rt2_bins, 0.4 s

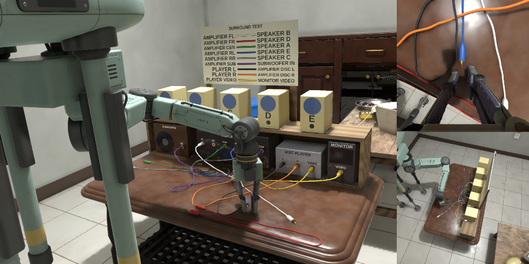R 572 -236 18, -3 -2 -100, 50 -87 0, 19. Base. Camera -380 -588 562, 85 45 -28, 45 -89 -8

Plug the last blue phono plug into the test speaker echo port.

0 139 135 129 128 128 128 214 128 128 128
